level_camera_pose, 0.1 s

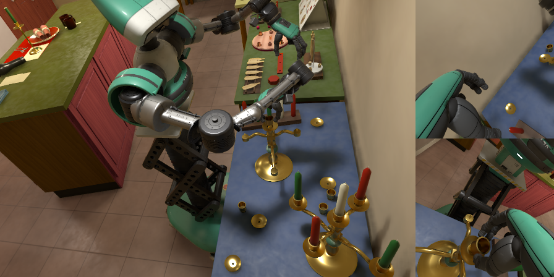R 68 735 790, -2 100 0, -92 -2 38, 30, tips 15 24 124, 24 68 126, 6 69 125, -10 40 66, -21 39 60. L 182 623 1012, 1 100 0, -85 0 53, 73, tips 14 -3 124, 24 -91 126, 6 -91 125, -10 -40 66, -22 -39 59. Base. Camera 1022, -15 70 70, 98 22 0
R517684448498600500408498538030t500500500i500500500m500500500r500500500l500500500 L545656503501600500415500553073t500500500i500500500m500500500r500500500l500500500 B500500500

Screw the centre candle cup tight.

R517684447498600500411498546009t500504500i500494500m500491500l500500499 Lt500501500i500499500
